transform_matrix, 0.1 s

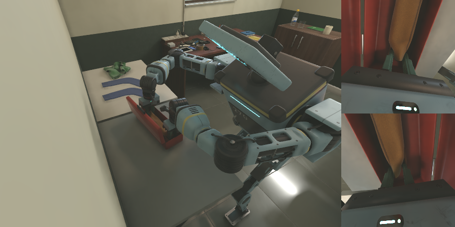R 464 -391 31, 4 0 -100, 99 16 4, 24. L 428 -177 31, 8 -17 -98, -99 -16 -5, 25. Base. Camera 730 409 719, -35 -69 -64, -89 46 -1
right matrix: -0.162 0.986 0.040 0.464 0.987 0.162 0.002 -0.391 -0.004 0.039 -0.999 0.031; gripper: 0.024
left matrix: 0.150 -0.986 0.078 0.428 -0.973 -0.161 -0.168 -0.177 0.178 -0.051 -0.983 0.031; gripper: 0.025
base: 0.000 0.000 0.000

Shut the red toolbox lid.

right matrix: -0.145 0.989 0.031 0.466 0.989 0.145 0.003 -0.394 -0.001 0.031 -1.000 0.063; gripper: 0.027
left matrix: 0.151 -0.986 0.070 0.429 -0.973 -0.161 -0.167 -0.171 0.175 -0.043 -0.984 0.061; gripper: 0.027
